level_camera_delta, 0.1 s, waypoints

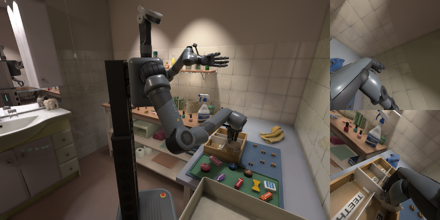R 391 467 802, 1 100 9, 44 -9 89, 0, tips 17 39 123, 24 54 125, 6 53 123, -13 50 121. L 366 -16 1001, 70 -14 -70, -71 -30 -64, 96, tips 17 13 122, 29 -106 123, 6 -107 125, -18 -107 121. Base. Camera 552, 0 32 95, 100 1 0

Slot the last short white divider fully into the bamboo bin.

R500510500498500500500t505535481i498477489m500492496r500496498 L500500500 B500500500
